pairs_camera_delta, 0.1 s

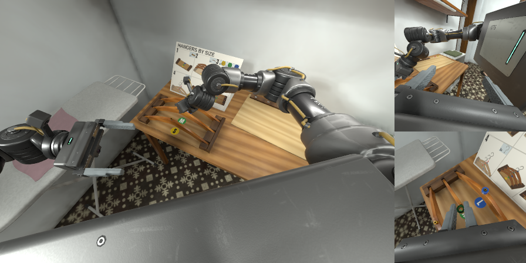R -80 -132 653, -46 -7 88, 76 -54 35, 18. L -183 39 329, 99 5 11, 1 87 -48, 110. Base. Camera 645, 0 -54 -84

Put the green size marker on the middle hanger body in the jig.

R: position x=-4 y=-3 z=+2 rotation rx=+0.0 ry=+0.0 rz=+0.0 grip=-18 | L: position x=+0 y=+0 z=+0 | base forward=+0 left=+0 turn_left=+0.0
